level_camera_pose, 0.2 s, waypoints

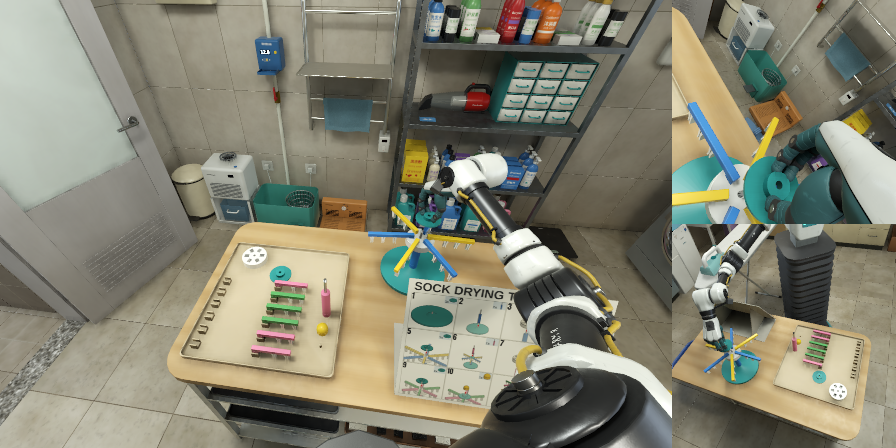R 264 544 641, -1 100 -2, -38 1 93, 22, tips 15 27 124, 24 64 125, 6 64 125, -10 42 56, -22 42 51. Base. Head -30 42. Camera 790, 0 67 74, 100 0 0
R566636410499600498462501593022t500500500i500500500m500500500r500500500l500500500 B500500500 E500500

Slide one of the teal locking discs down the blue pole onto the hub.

R563640408497600498462501593008t502516495i499492497m500494498l501499501 B500500501
